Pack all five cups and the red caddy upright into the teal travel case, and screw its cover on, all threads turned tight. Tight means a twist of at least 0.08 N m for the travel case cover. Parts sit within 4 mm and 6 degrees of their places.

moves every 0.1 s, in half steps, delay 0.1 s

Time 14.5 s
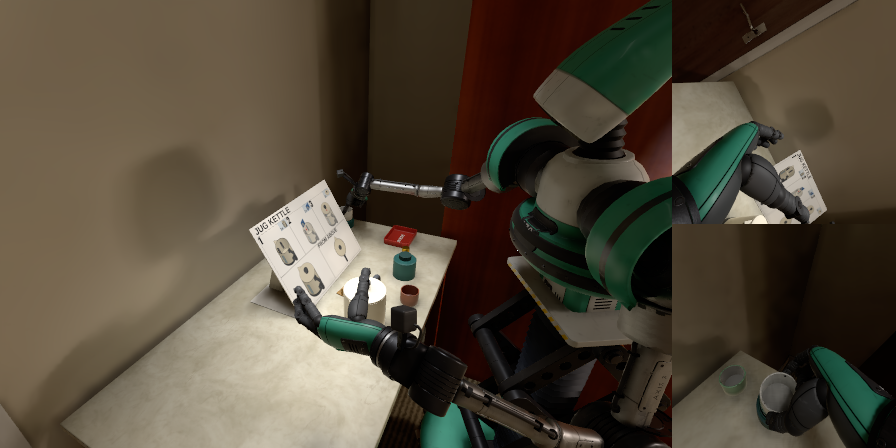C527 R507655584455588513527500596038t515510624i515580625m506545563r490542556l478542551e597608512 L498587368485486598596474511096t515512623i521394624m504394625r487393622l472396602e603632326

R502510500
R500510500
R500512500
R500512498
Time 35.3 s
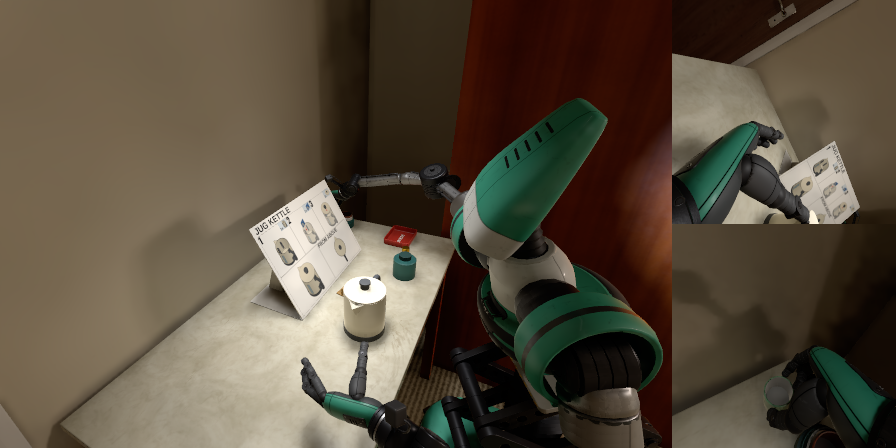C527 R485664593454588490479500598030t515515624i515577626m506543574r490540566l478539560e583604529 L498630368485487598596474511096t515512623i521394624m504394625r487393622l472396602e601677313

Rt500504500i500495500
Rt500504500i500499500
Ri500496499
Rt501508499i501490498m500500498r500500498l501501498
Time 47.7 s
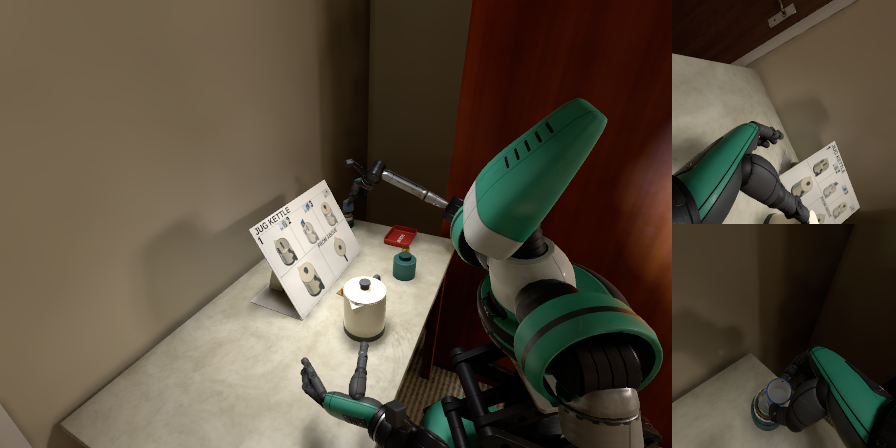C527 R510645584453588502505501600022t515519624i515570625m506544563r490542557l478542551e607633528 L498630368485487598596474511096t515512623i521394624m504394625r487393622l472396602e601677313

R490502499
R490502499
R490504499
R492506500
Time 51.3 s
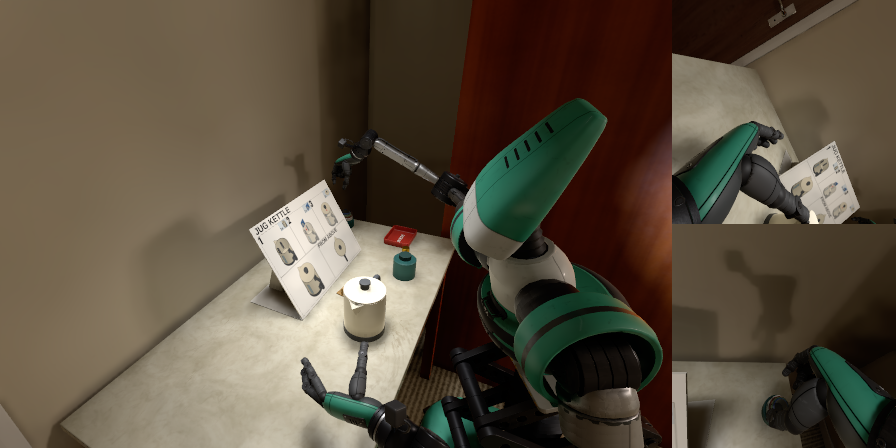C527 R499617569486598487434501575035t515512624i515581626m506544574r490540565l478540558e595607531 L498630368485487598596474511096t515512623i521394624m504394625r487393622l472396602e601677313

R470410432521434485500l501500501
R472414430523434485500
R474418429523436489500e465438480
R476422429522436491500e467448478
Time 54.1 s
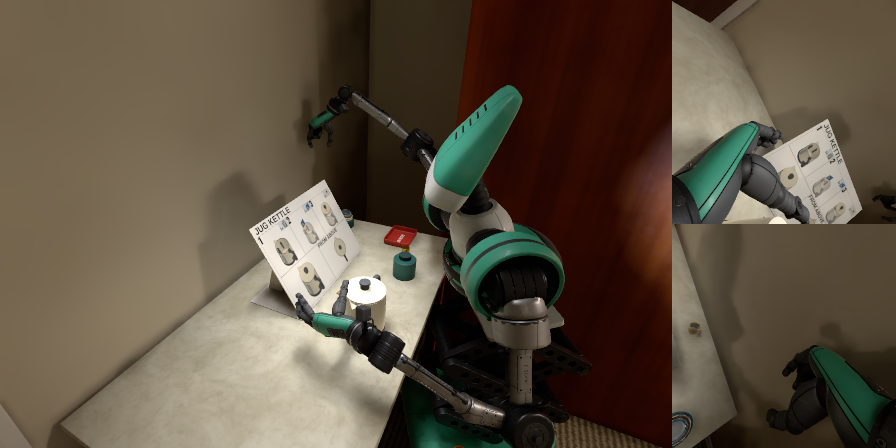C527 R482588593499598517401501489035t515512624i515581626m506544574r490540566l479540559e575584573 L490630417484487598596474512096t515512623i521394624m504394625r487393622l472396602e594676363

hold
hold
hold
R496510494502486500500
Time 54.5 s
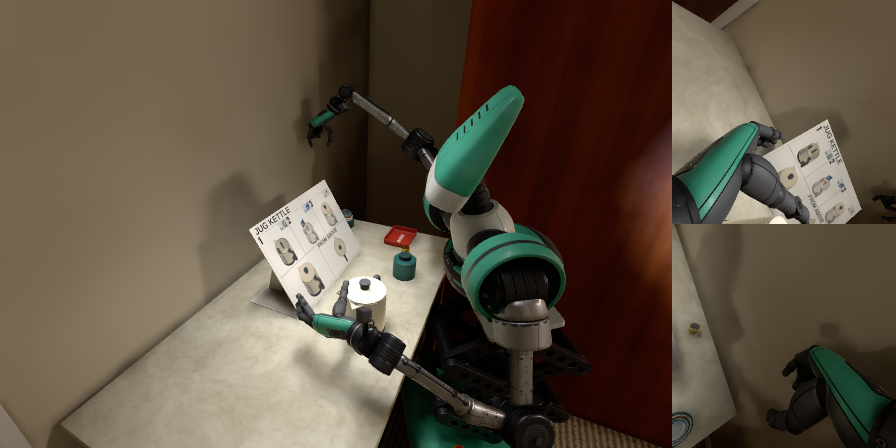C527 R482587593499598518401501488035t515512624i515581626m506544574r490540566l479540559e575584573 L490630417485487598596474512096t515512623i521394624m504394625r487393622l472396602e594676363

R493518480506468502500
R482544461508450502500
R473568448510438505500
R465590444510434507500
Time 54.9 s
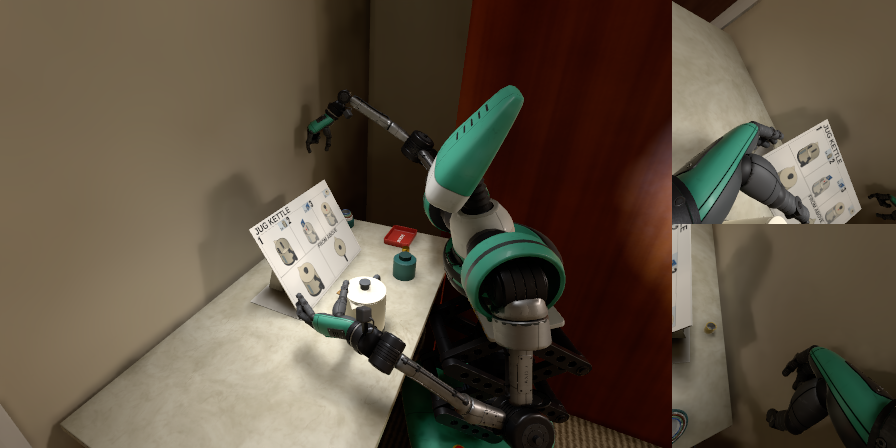C527 R479596585491597521409501459035t515512624i515581626m506544574r490540566l479540559e575588574 L490630417484487598596474512096t515512623i521394624m504394625r487393622l472396602e594676363

R463600442510434509500
R461604440508436508500
R461604438508438508500
R459602436506440508500
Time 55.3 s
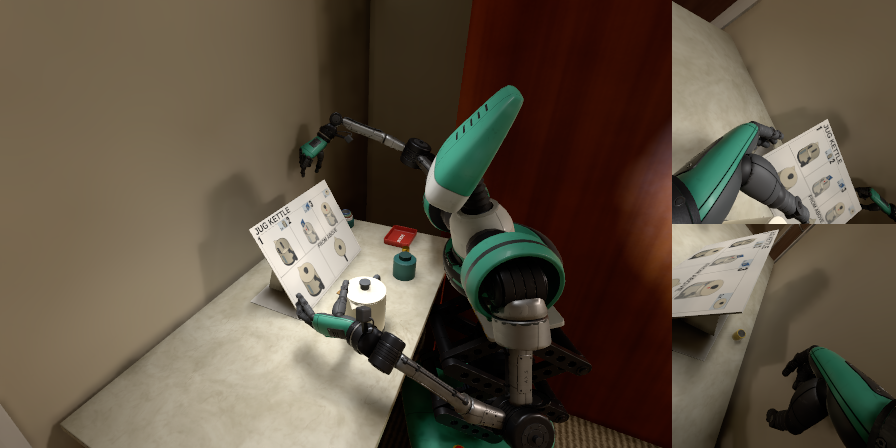C527 R470616573476595520436500423035t515512624i515581626m506544574r490540566l479540559e573594576 L490630417485487598596474512096t515512623i521394624m504394625r487393622l472396602e594676363

R460600432504444508500
R460596426504448508500
R460592422503452510500
R460586416501454510500
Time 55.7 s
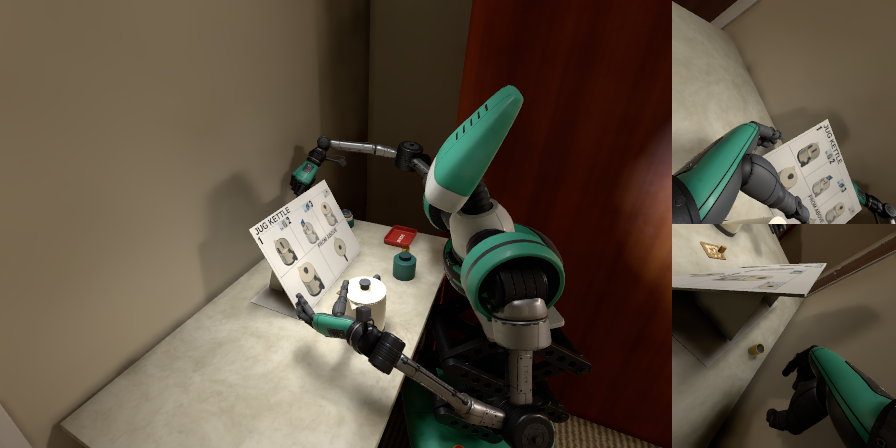C527 R462636558465593512469501405035t515512624i515581626m506544574r490540566l479540559e566596573 L490630417484487598596474512096t515512623i521394624m504394625r487393622l472396602e594676363

R461580410500456508500
R461576404500458508500
R465570408500460508500
R474548429500466508500
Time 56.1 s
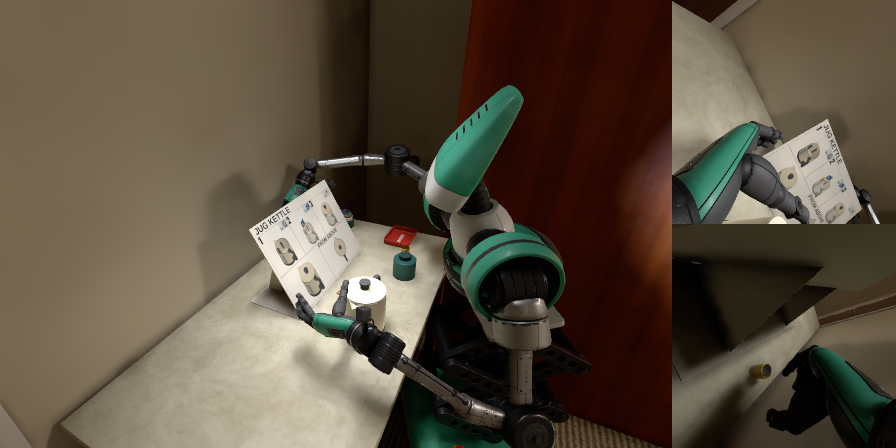C527 R454652539458591500499500400035t515512624i515581626m506544574r490540566l479540559e553599567 L490630417484487598596474512096t515512623i521394624m504394625r487393622l472396602e594676363

R484528455500476506500
R495510480500488504500
hold
R500498500500498500500
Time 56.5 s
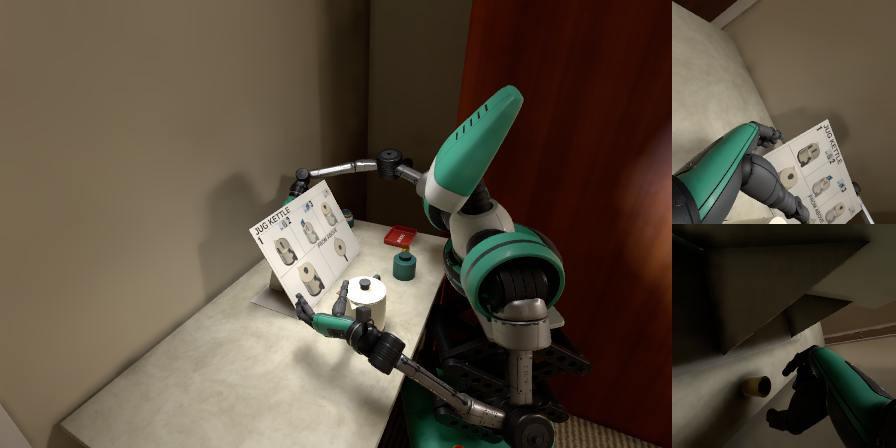C527 R452656533456590495510500401035t515512624i515581626m506544574r490540566l479540559e549600565 L490630417485487598596474512096t515512623i521394624m504394625r487393622l472396602e594676363

hold
hold
hold
hold
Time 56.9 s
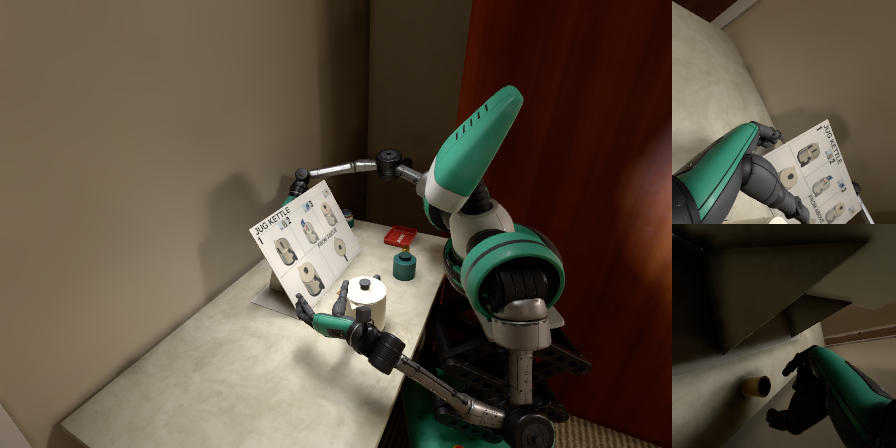C527 R452656533456590495511500401035t515512624i515581626m506544574r490540566l479540559e548600564 L490630417485487598596474512096t515512623i521394624m504394625r487393622l472396602e594676363

hold
hold
R502500502
hold
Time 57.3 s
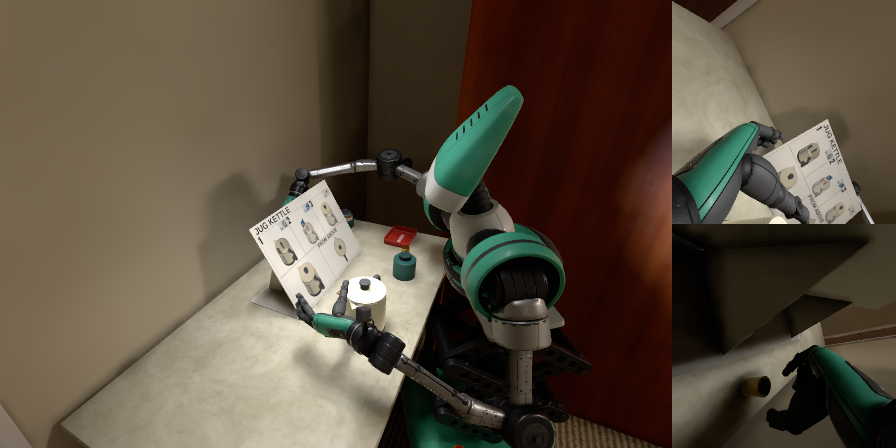C527 R452656533456590495511500401035t515512624i515581626m506544574r490540566l479540559e549600564 L490630417485487598596474512096t515512623i521394624m504394625r487393622l472396602e594676363

hold
hold
R506512496t500503500i500497500
R512526493t500505500i500495500
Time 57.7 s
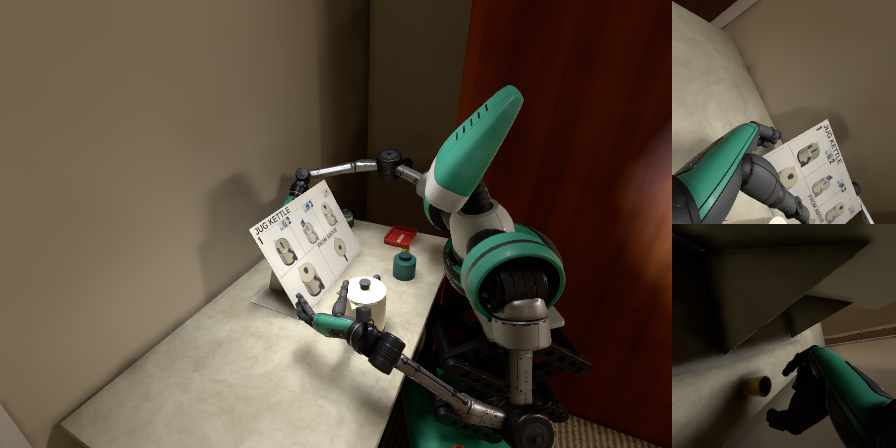C527 R452657533456590495511500401034t515513624i515580626m506544574r490540566l479540559e549600565 L490630417485487598596474512096t515512623i521394624m504394625r487393622l472396602e594676363

R510536495
R504532498t500504500i500495500
R502522500t500504500i500494500
R502512500t500504500i500494500
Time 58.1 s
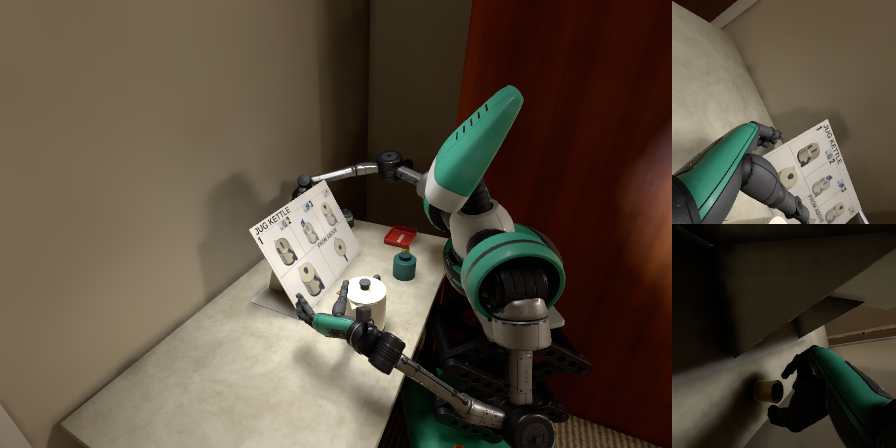C527 R453663532456590495511500401025t515518624i515574626m506544574r490540566l479540559e549603565 L490630417485487598596474512096t515512623i521394624m504394625r487393622l472396602e594676363

Rt500504500i500494500
R500502500t500504500i500494500
Rt500504500i500494500
Rt500501500i500499500
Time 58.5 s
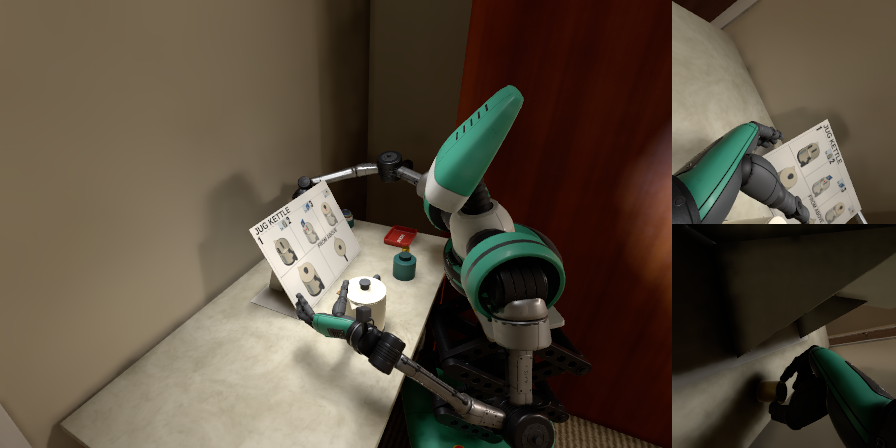C527 R453664532456590495511500401018t515522625i515568626m507544574r490540566l479540559e549603565 L490630417485487598596474512096t515512623i521394624m504394625r487393622l472396602e594676363

Rt500505499i500494498m500500499
Rt500511498i501489497m500500497r500500497l500500498
Rt501515497i502485496
R500498500m500500497r500500497l501500497
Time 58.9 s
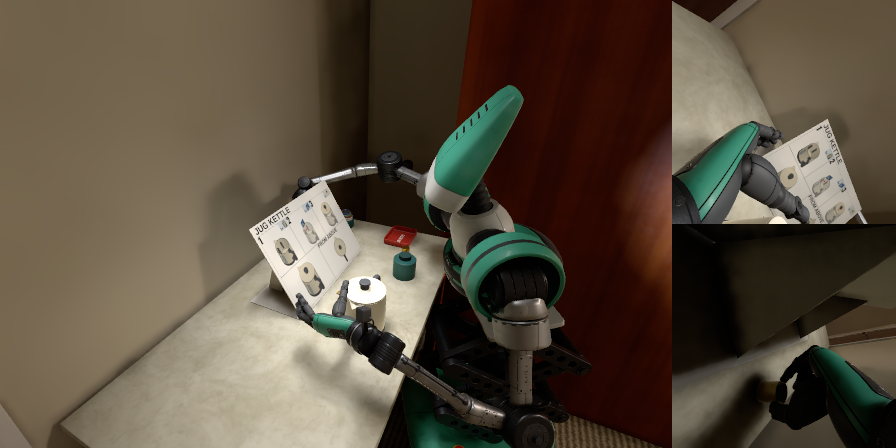C527 R453664532456590495511500401017t515523625i515566625m507544572r490540564l478540558e549603565 L490630417485487598596474512096t515512623i521394624m504394625r487393622l472396602e594676363

Rt501516496i502485496m500500497r500500497
Rm500500497l501501498
R502494500m500500497r500500497l500500498
R502472506500502500500
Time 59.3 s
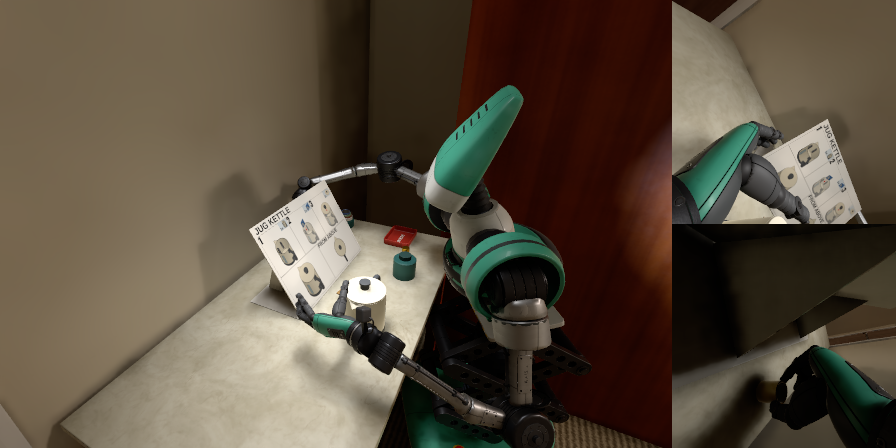C527 R454663532456590495511500401016t515523624i515566626m507544568r490540560l479540555e549603565 L490630417485487598596474512096t515512623i521394624m504394625r487393622l472396602e594676363

R505448516500506500500t501515497m500500497r500501497l500500498
R514426545500512500500
R526416573500516500500m500500497r500501497l500501498
R531410590500518500500
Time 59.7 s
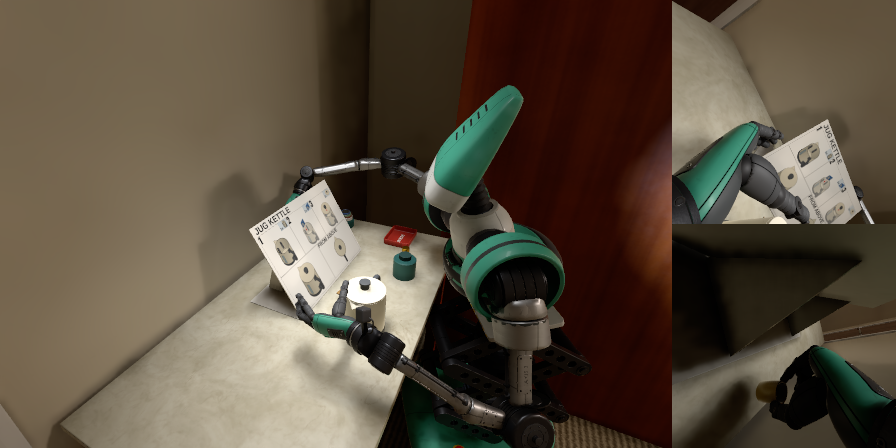C527 R457648543456590499502500400017t515523624i515566625m507544565r490541557l478541552e556599569 L490630417485487598596474512096t515512623i521394624m504394625r487393622l472396602e594676363

R535410590500520498500
R536408584500522498500m500501498r500501499l500501499
R538406582500522500500
R540404580500522500500
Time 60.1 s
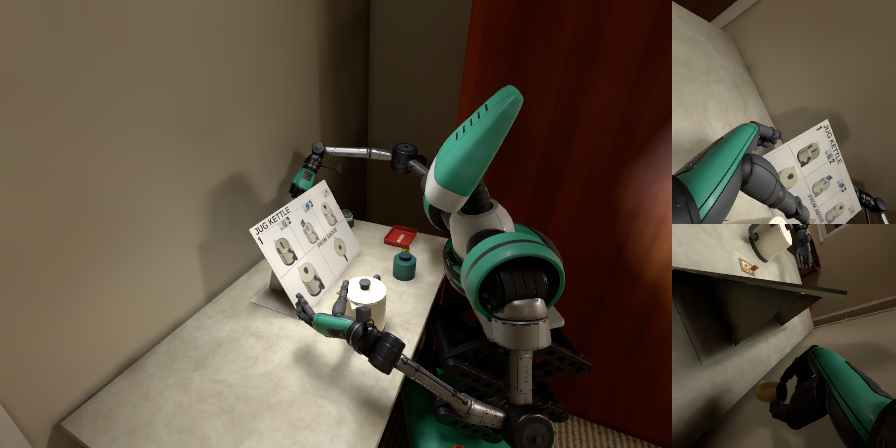C527 R463631559456590505489500401017t515523624i515566625m507545563r490542556l478542551e566596573 L490630417485487598596474512096t515512623i521394624m504394625r487393622l472396602e594676363

R542404578500524498500
R544402576500526498500
R544402574500526500500
R546404575500528500500
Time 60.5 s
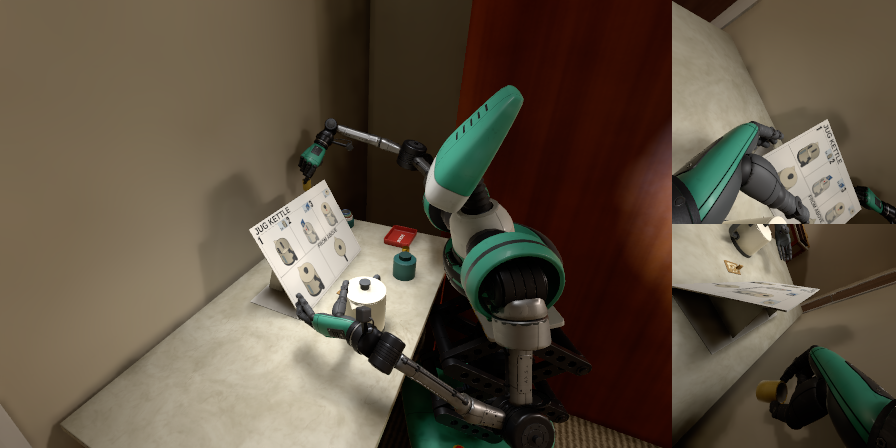C527 R473609577458590513469499405017t515523624i515566625m507545562r490542556l478542551e572594575 L490630417485487598596474512096t515512623i521394624m504394625r487393622l472396602e594676363

R548404575500530498500e512484499
R550406577500532498500
R548412575502534498500
R537434556502528500500
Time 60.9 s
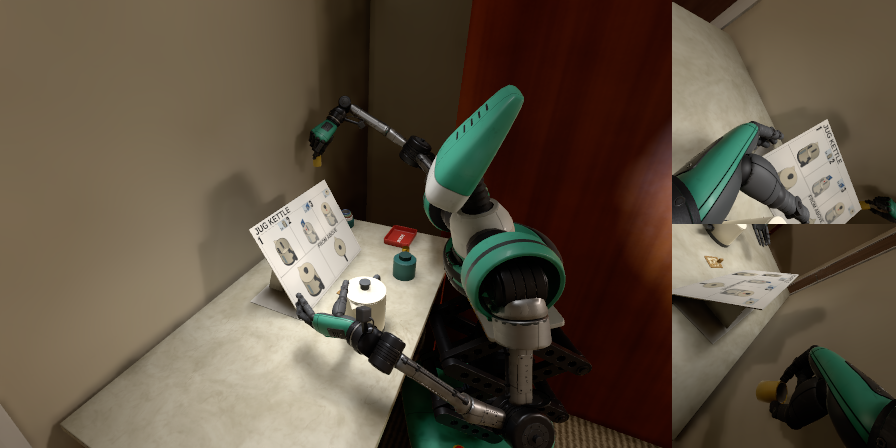C527 R483591593462590522449500414017t515523624i515566625m507545562r490542556l478542551e574590575 L490630417485487598596474512096t515512623i521394624m504394625r487393622l472396602e594676363

R522458535502522500500
R509480517
hold
R500498500500502498500
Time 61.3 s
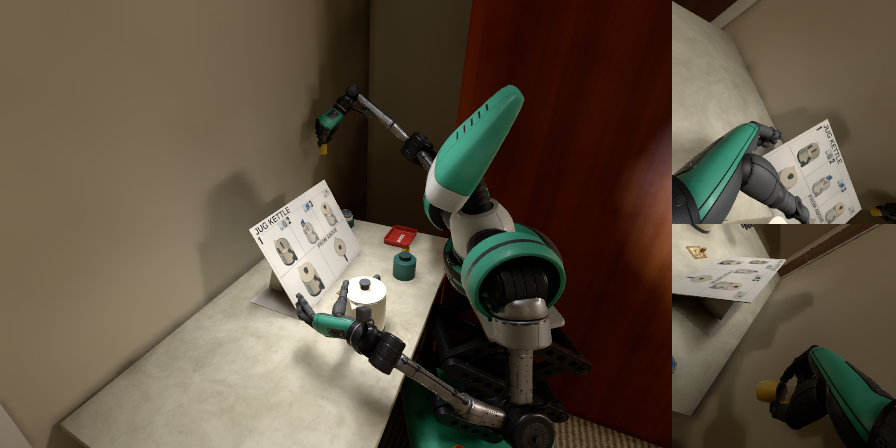C527 R485587596464590525443500418017t515523624i515566625m507545562r490542556l478542551e575588574 L490630417485487598596474512096t515512623i521394624m504394625r487393622l472396602e594676363

hold
R500498500500500500500
hold
hold
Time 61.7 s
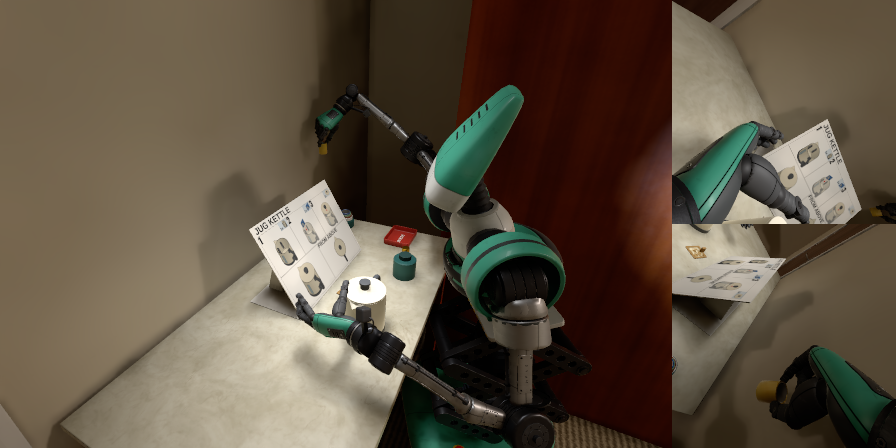C527 R485587596464590525442500418017t515523624i515566625m507545562r490542556l478542551e575588574 L490630417485487598596474512096t515512623i521394624m504394625r487393622l472396602e594676363

hold
B499506500
B498517500
B497530500
